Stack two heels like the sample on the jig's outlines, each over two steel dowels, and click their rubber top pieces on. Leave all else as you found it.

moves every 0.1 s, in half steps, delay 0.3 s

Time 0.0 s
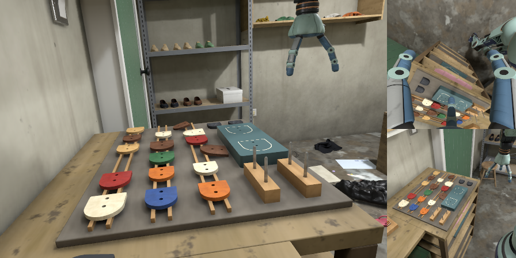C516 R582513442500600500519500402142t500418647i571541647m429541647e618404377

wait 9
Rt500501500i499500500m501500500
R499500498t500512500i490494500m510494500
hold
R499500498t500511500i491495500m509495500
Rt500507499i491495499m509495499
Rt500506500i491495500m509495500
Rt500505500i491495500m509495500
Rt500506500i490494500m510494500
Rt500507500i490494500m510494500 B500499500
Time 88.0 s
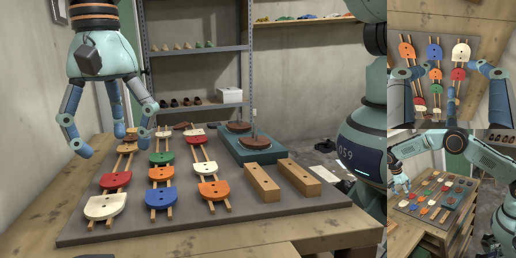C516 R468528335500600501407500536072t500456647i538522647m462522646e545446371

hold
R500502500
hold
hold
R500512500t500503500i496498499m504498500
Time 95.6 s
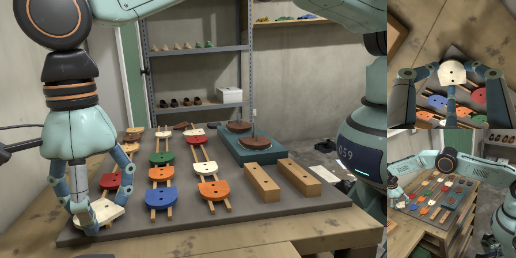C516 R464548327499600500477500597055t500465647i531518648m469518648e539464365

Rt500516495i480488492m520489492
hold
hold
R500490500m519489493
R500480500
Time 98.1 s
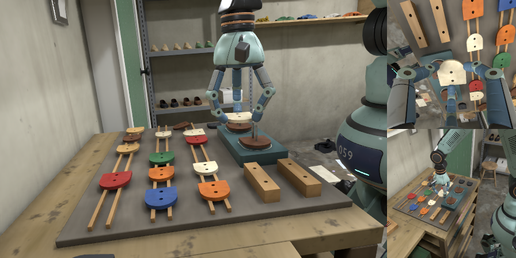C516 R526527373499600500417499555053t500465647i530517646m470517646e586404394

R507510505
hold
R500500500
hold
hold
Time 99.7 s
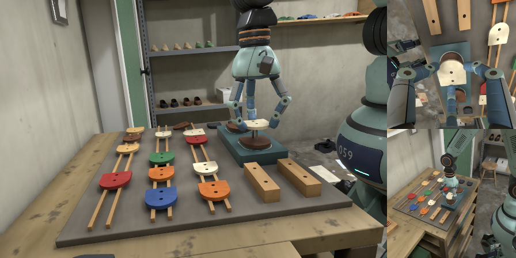C516 R532534377501600498414502551053t500465647i531517646m470517646e585405395

R500512500
R500514500
R500514500
R500512500
R500512500
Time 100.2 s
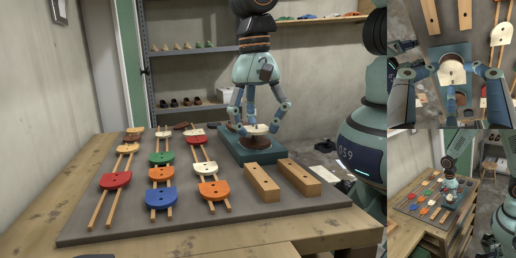C516 R532537377501600498414502551053t500465647i530517646m470517646e583406394

R500512500
R500512500
R500514500
R501514502
R501512502
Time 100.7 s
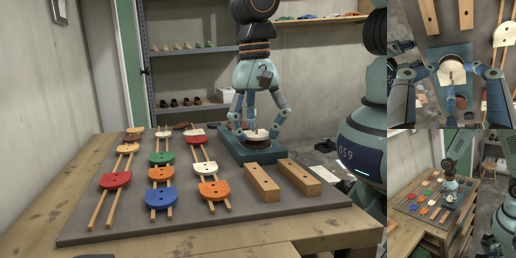C516 R532539377501600498414502551053t500465647i530517646m470517646e581406394

R502510499
R502508499
hold
hold
hold
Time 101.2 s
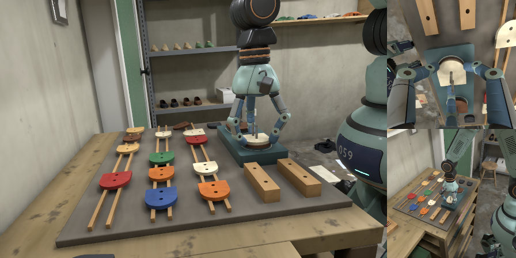C516 R532542377501600498414502551053t500465647i530517646m470517646e579407393

R500500500
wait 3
Rt500510497i488492496m511493496
Rt500502500i498499500m502499500
Rt500498500i501501500m499501500
Rt500496500i503502500m497502500
Rt500492500i507504500m493504500
Ri507504500m493504500
Ri505503500m495503500
Rt500499500i502501500
hold
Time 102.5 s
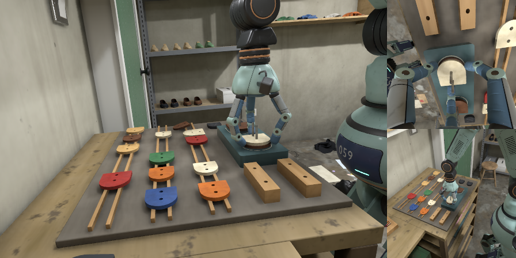C516 R532542377501600498414502551065t500459647i535520647m465520647e579408393

hold
R500496500
R500488500
R500474500
R500452500500498500500
R498438505500496500500
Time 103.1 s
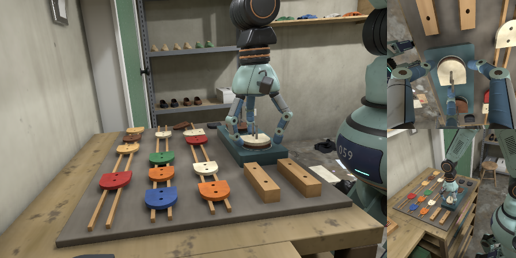C516 R532541377501600498414502551071t500456647i538522647m462522647e580407393

R491442513500494500500
R477458527500490500500
R459474549502488499500
R445488566503486501500
R438496574503484501500
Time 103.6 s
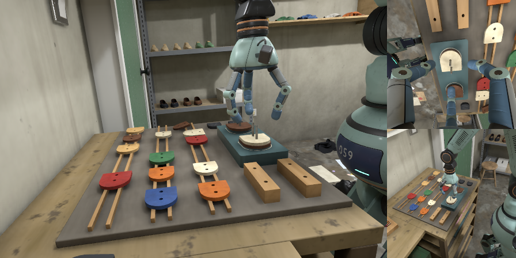C516 R530527380501600498412502547071t500456647i538522647m462522647e589403396

R438500574503482501500
R438502574501482502500
R438502574501484502500
R439502576503484501500
R442506573503484501500
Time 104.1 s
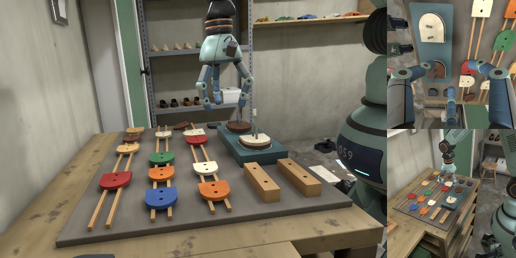C516 R515526398501600499406501534072t500456647i538522647m462522647e582406400

R449518560503488501500
R462528545503492501500
R479528526
R492520511501498502500
hold
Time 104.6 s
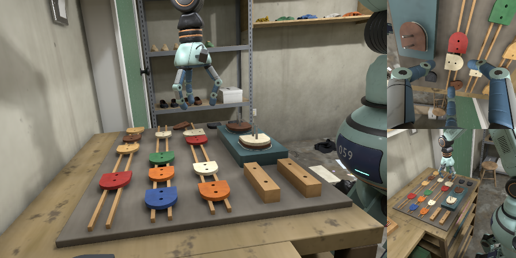C516 R500528416501600500402501521072t500456647i538522647m462522647e570413406

R502502499
hold
hold
R501514497t500503500i497498500m503499500
R500528496t500509498i489494498m511494498
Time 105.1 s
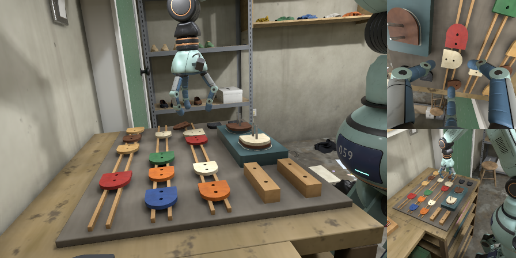C516 R498532419500600500402500520072t500456647i538522647m462522647e566416408

R500540496t500505499i494497499m506497499
R501548497t500499500i501501500m499500500
R502550499
R500548500
R500534500
